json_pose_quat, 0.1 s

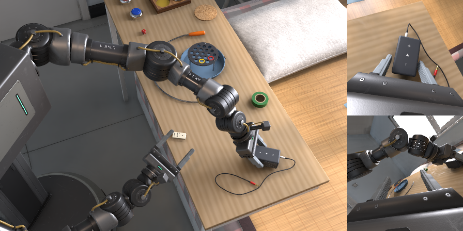R 553 242 157, 30 94 18, 87 -20 -45, 79. L 796 373 30, 57 9 -82, 16 -99 0, 69. Camera 834 -395 1381, -23 49 -84, 92 40 -2
{"right": {"position": [0.553, 0.242, 0.157], "rotation": [0.585, -0.592, -0.246, -0.498], "gripper": 0.079}, "left": {"position": [0.796, 0.373, 0.030], "rotation": [0.023, -0.950, -0.075, -0.302], "gripper": 0.069}}

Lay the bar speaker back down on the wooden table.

{"right": {"position": [0.553, 0.243, 0.157]}, "left": {"position": [0.793, 0.373, 0.034], "gripper": 0.084}}
